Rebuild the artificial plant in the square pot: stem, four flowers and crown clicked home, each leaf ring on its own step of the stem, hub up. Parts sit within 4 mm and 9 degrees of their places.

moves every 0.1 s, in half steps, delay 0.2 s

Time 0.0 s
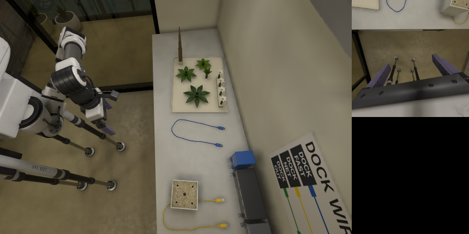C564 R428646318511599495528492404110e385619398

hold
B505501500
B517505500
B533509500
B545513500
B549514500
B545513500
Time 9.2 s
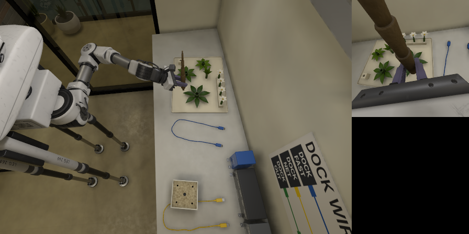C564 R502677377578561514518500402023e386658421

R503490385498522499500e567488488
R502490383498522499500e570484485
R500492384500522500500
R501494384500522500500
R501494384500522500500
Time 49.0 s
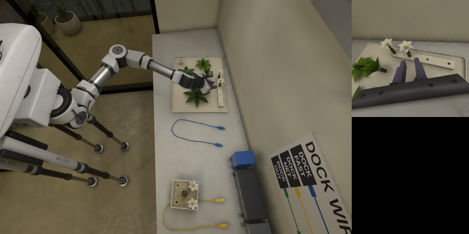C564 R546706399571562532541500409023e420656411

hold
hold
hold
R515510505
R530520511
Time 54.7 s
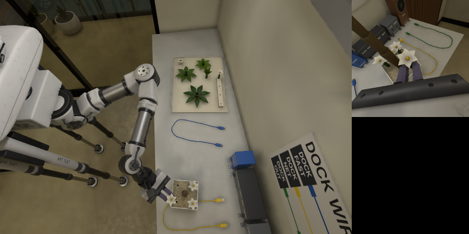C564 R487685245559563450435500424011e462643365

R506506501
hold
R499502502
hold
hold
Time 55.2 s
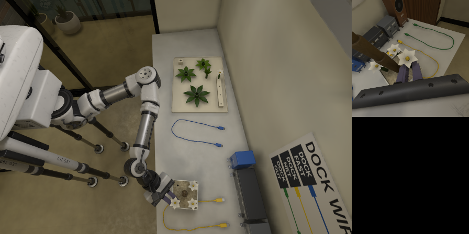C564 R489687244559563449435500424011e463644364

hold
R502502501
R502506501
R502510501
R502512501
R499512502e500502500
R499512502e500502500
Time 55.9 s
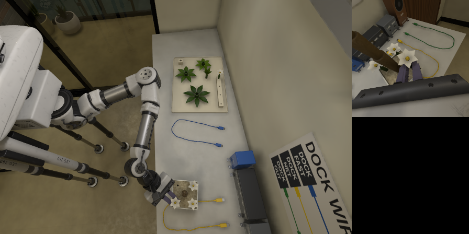C564 R489689245559563449435500424011e463646364

R500510500e501506498
R500512500e501506498
R500512500
R500510500
R500510500
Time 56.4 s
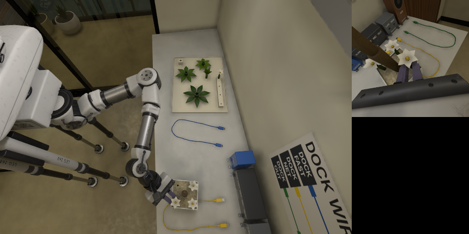C564 R489692245559563449435500424011e463647364

R500512500
R500512500
R500512500
R500512500
R500512500
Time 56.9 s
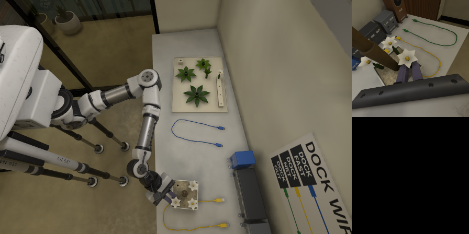C564 R489695245559563449435500424011e463649364

R500516500
R500522500
R500526500
R500530500
R501502498501500503500
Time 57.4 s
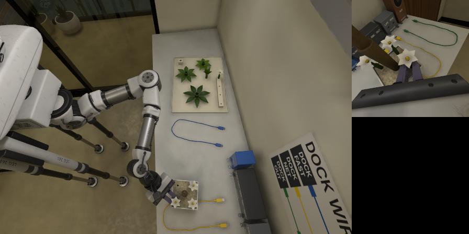C564 R489695245560561448435500424011e463650364

hold
R500502500
hold
hold
hold
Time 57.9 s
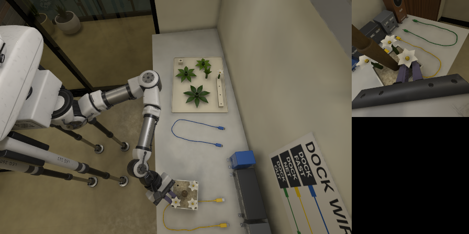C564 R489695245560562448435500424011e463651365

R500498500504500502500
R500494500
hold
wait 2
R498496499500502500512
R498500499
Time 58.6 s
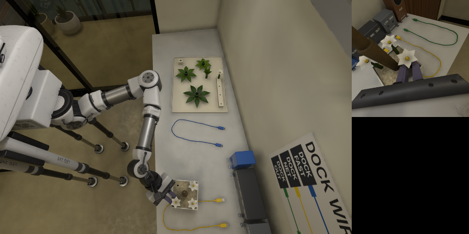C564 R490695245559563449435500424011e463650364

hold
R500500500
hold
hold
hold
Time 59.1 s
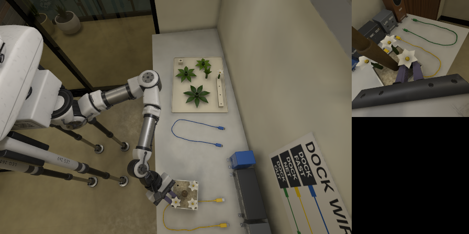C564 R489695244559563449434500425023e463650364

hold
hold
R485492513
R470482528500498500500
R470478542500490500500
R483482554500482500500e485484533
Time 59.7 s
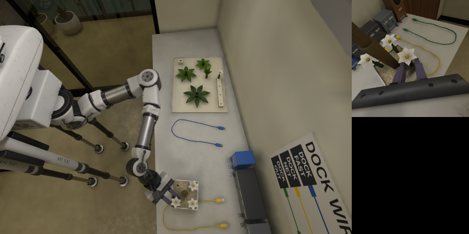C564 R486694248559563449435500424023e462649367

R504490574500476500500e477486542
R525498595500470500500e468494556
R538502605500466500500e463500562
R545506606500466500500e460500559
R549508605500468500500
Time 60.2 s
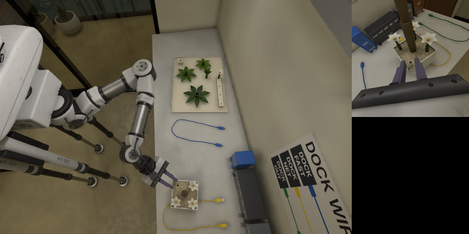C564 R489691269569563464454500411023e455647380

R552508604502468501500
R552510604502468501500
R553510603501470498500e459502543
R552510604501470498500e460498541
R550508604500468500500e465502535
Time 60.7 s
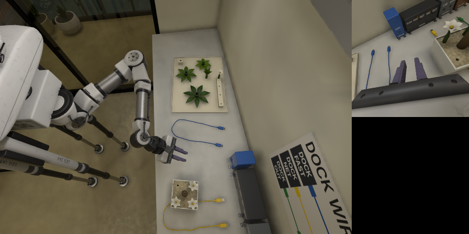C564 R502694297577563486482500402023e443648395

R550510604500468500500e467506529
R548512603500468500500e469506525
R548510603500468500500e472504523
R548508603500468500500
R547510605502468501500
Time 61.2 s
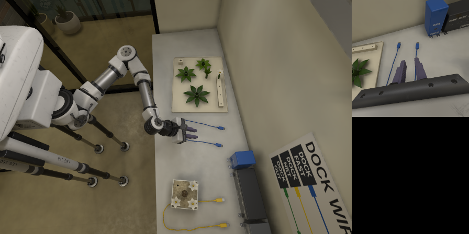C564 R516696325577563509512499401023e434649403

R547510605503468499500
R546510604501468498500e490502507
R544512603500466500500
R541512604500466500500
R541512604500468500500
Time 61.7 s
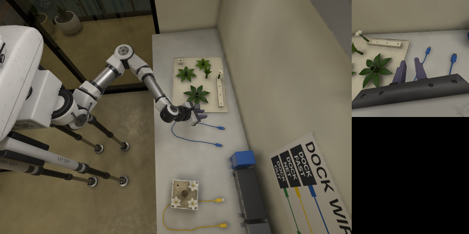C564 R528699354571563532541500409023e430651405

R540512606501468498500
R538512605503468499500
R537512604502470501500
R537512602500472500500e513504490
R537514602501472498500
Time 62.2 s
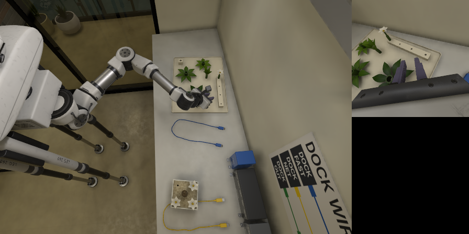C564 R539703382558563552566500425023e432654404

R535514599501474498500
R530512586500480500500
R526508569500488500500
R520504548501494498500
R514502528
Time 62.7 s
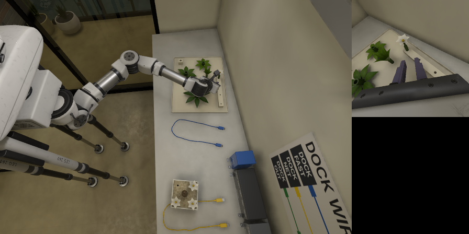C564 R548706407546563562580500440023e436657401

R507502514
R502500505500500500500
R502500501
hold
R500500500
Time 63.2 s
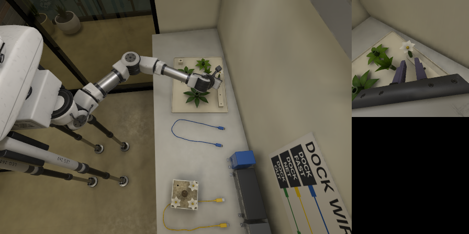C564 R550707411546563563581500441023e437658401

hold
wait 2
R510510513
R519520526
R525526533
R525524533
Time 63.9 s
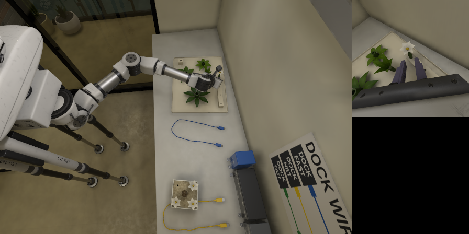C564 R551709414546563563581500441023e438659400

R519520526
R513514519
R507506508
hold
R500500500
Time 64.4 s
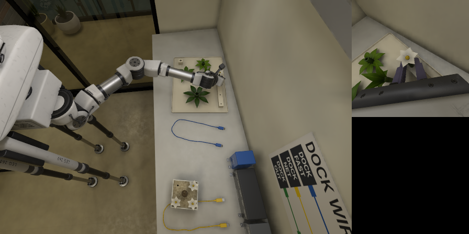C564 R556713420546563563581500441023e441662397

hold
R499500502500500500477
hold
R500500500
hold
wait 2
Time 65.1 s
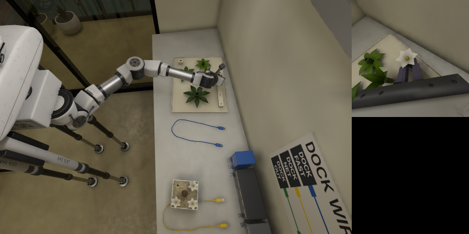C564 R556713421546563563581500441011e441662397

R500478500
R499454497
R496442485500510500500
R490444465500520500500
R479448440500528500500
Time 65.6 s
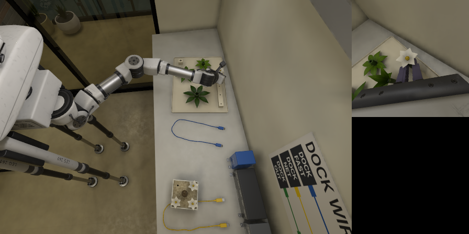C564 R556705419548562562579500439010e439658399

R469454414499532502500
R461462401499532502500e456466531
R459470396500532500500e463468523
R459476396500532500500
R460480394499530502500
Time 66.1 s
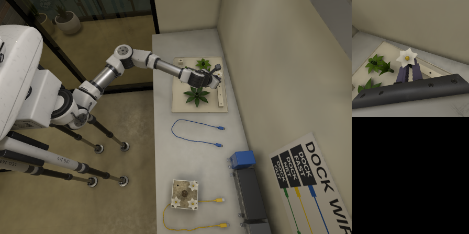C564 R547693397563562546559500419010e428649407

R458478393497530501500
R456482393497532501500
R456482393500532500500
R456484393500530500500e496484500
R457484391499530502500e497484501
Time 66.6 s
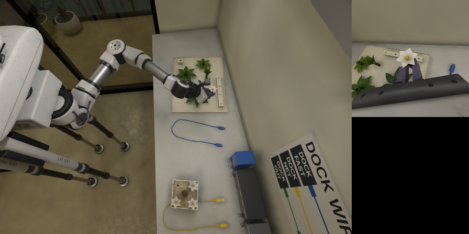C564 R535688368574562526533500406010e422646410

R457484391499532502500e501484498
R455486390498532499500e503490497
R454488392498532499500e510492492
R454488392499532502500e516492489
R454488392499532502500e523492484
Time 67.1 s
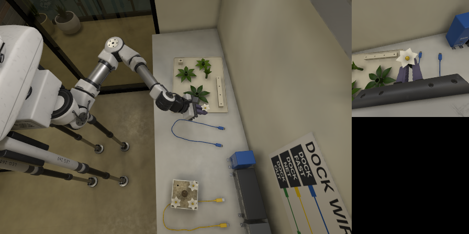C564 R523684339578562504505500400010e423643409

R455490390500532500500e524490485
R454490392500532500500
R452492391500532500500
R452492391500532500500
R455494390498532499500e542492464
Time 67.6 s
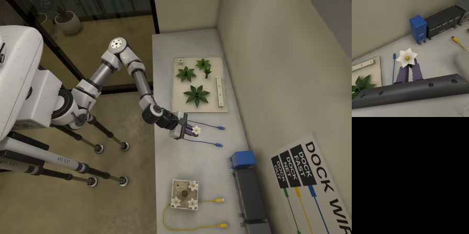C564 R511681309576563481475501403010e430640404

R455496390497530501500
R452500391499530502500
R452502391500532500500
R455508394500530500500e551502446
R459516401500528500500e549504445
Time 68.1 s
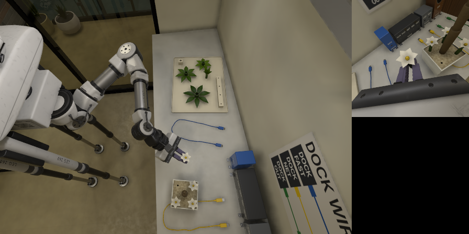C564 R498680280567563460449500414010e444640392

R467522422500522500500e539510452
R478528446500514500500
R488524473
R495516491500502500500
R500510500500502500500
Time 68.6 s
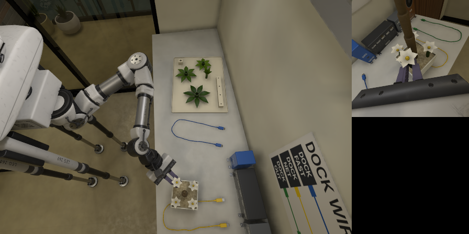C564 R491686261559563450435500424010e453643381

hold
hold
R500500500
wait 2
R500502500
R500508500
R500510500
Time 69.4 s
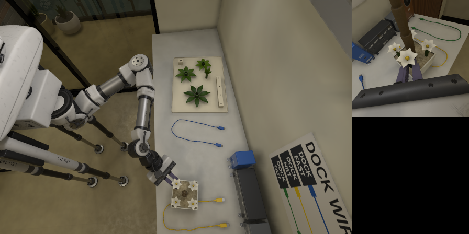C564 R491688261559563449434500425010e453644381

R501512498
R501512498
R500512500
R500510500
R500510500
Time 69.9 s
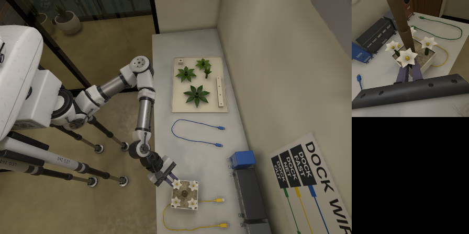C564 R491691261559563449434500424010e454646381

R500512500
R500512500
R500512500
R500510500
R500510500
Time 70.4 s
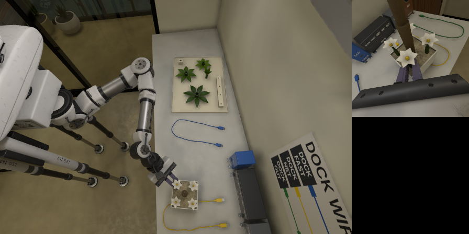C564 R491694261559563449434500425010e454649381

R500510500
R500512500
R500512500e501502498
R500516500
R500522500
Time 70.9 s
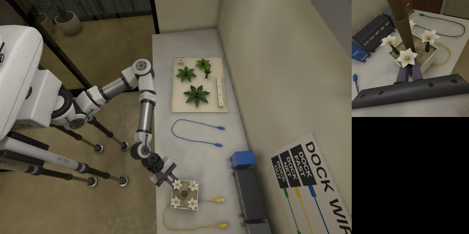C564 R491695261560562449434500424010e454650381

R500526500
R500530500
R501502498501500503500
hold
hold
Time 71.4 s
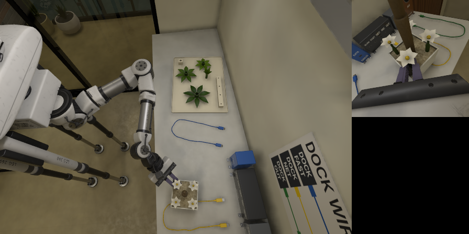C564 R491696261560561448434500424010e454651382

hold
hold
R500502500
R498500499504500502500
R498496499
R498494499
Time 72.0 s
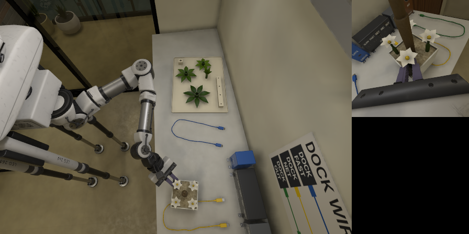C564 R491696261560561448434500424010e454651382

R498492499
hold
hold
hold
R499498502500500500530
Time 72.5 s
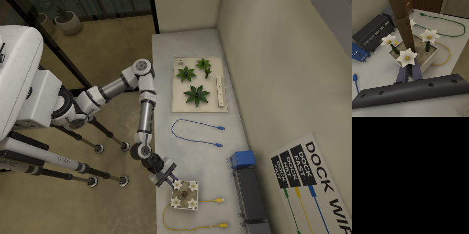C564 R491695261559563449435500424010e454650381

R499502502
hold
hold
hold
R500502500500500500500
hold
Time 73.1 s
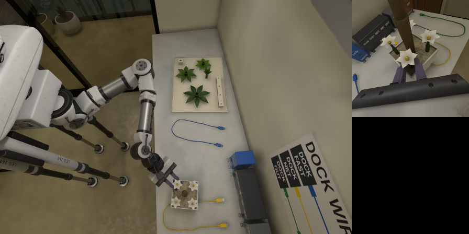C564 R491695261559562449435500424036e454650381

hold
hold
hold
R485490513
R471482526
R474482539500496500500e474478534
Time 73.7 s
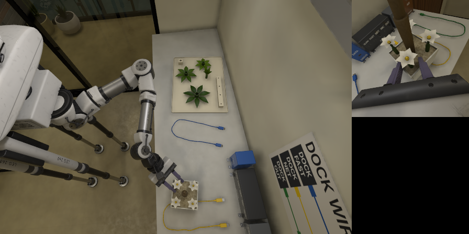C564 R490695262559562449435500424040e454650382

R489488548500492500500e469484539
R510498566499490502500e456494550
R529506583501488503500
R542512598502486501500
R548514603500486500500e428498562
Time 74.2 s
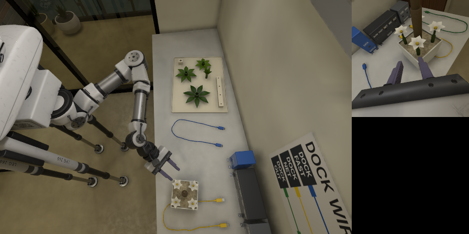C564 R489693278562563454440500420040e443647395

R549516605500482500500
R547516605502480501500
R545516606501478503500e442500537
R543514609501474503500e447498531
R538512611501470503500e451502526
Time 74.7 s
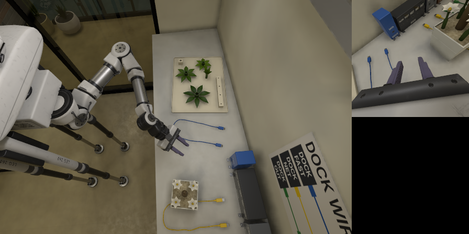C564 R502697306569564465455500411040e425648408

R534514614501468503500e453504523
R530514614502466501500e457508518
R525510614502462501500e459508519
R521510615501462503500e466506513
R516512615501462503500e466504513
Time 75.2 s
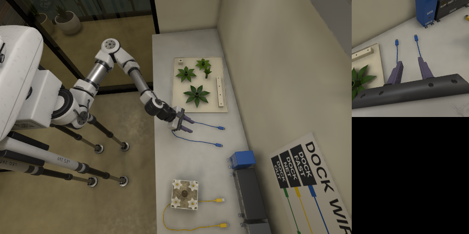C564 R510700336575565488484500401040e412649415

R512512615501462503500e466506513
R509514616501462503500e469508510
R507514617501464503500e473506507
R504516614501468503500e473506507
R505514601499476502500e473504507
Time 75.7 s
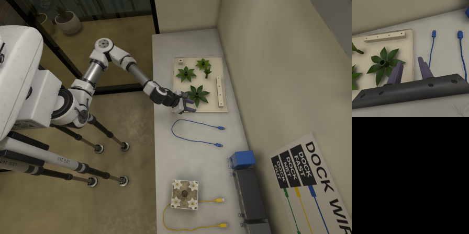C564 R514704368573567514519500402040e403651418

R507512582500482500500
R506508555500490500500
R504504535
R503502519
hold
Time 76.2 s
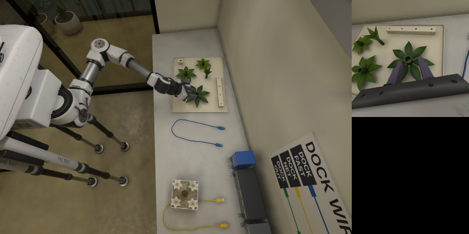C564 R515707387569568523532500405040e397652419

R501500503
hold
hold
hold
R508514501
R518528504
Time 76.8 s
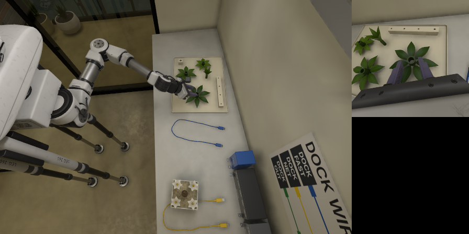C564 R515707388569568523532500405040e397652419

R522536505
R522534505
R517526506e519508497
R512518503
hold
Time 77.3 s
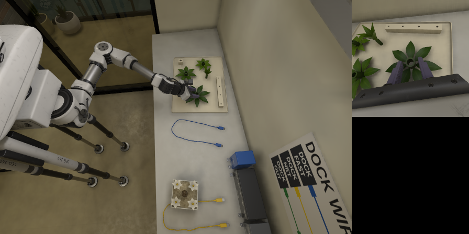C564 R520714390569568523532500405040e401657418

hold
hold
hold
R500500500500498500460
hold
R500500500
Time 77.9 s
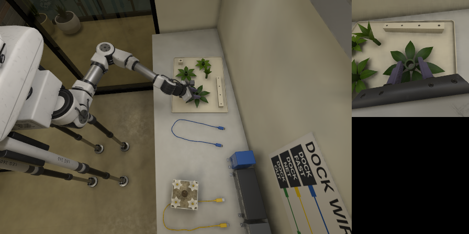C564 R521715390569568524533500405040e402657418

hold
hold
hold
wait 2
R501480498500504500500
R500458491500506500500
